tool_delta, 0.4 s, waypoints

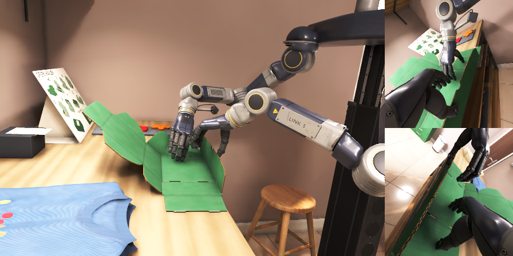R -17 315 927, -18 98 -1, 2 -1 -100, 90, tips 15 -5 124, 20 100 125, 4 99 125, -12 99 122, -28 99 105. L 70 256 807, -18 97 14, 77 22 -60, 61, tips 14 -11 124, 21 -87 125, 4 -86 125, -12 -87 122, -28 -89 109. Base. Camera 331, 2 23 97, 100 -7 0

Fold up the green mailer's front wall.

R504499509503501498502t498498500i505498501m500503500r500503500l500502499 L487508510494497493501t499501501i500500500m500500500r500500500l500500500 B500500500
